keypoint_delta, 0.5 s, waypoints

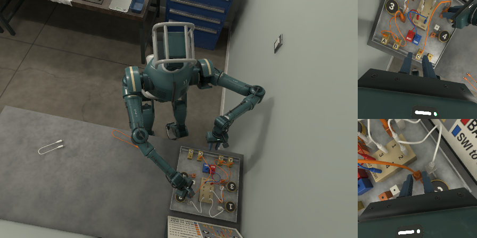R 238 1358 124, 50 82 -29, -51 0 -86, 25. L 342 1170 359, 2 94 -34, -100 0 -6, 26. Base. Camera 2203, 11 91 41, 99 -12 0

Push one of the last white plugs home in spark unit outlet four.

R495490505 L500500500 B500500500
